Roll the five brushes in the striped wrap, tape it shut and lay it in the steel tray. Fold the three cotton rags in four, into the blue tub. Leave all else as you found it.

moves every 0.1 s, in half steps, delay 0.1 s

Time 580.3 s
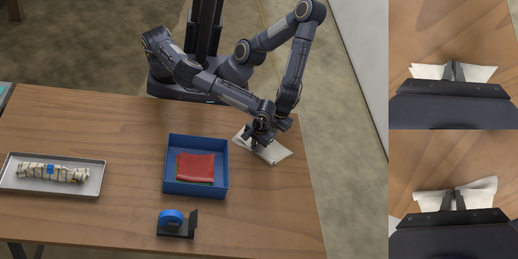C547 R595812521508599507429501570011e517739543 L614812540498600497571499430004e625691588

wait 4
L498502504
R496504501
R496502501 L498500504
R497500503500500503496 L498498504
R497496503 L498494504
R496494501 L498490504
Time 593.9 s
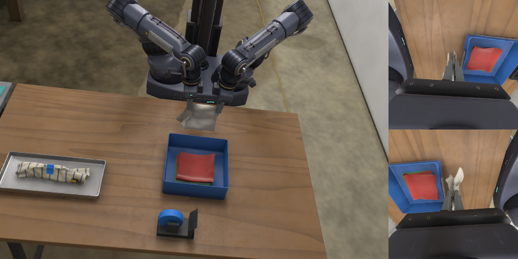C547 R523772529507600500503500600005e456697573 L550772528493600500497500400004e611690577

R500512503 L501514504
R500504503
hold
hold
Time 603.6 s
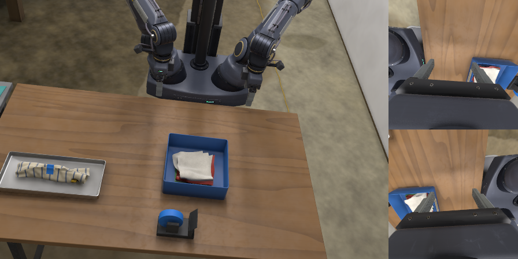C547 R492761550500600500503500600100e455683615 L580761547499600500497500400100e616682612

R490498525 L512498524
R495498512 L506498510
L503498503
hold
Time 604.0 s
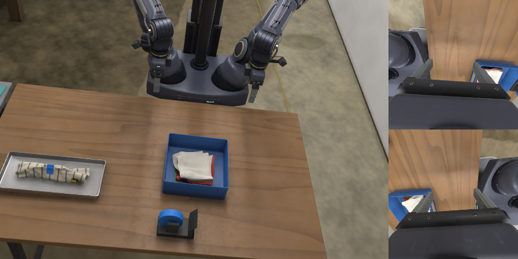C547 R491760552500600500503500600100e458682620 L581760549500600500497500400100e616682616

hold
hold
hold
hold
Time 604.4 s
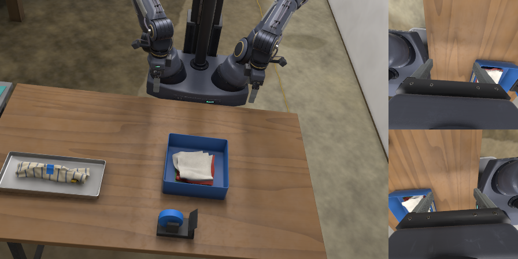C547 R491760552500600500503500600100e457682620 L581760549500600500497500400100e616682616

hold
hold
hold
hold
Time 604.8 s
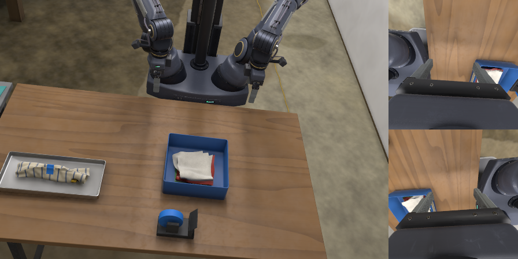C547 R491760552500600500503500600100e457682620 L581760549500600500497500400100e616682616

done
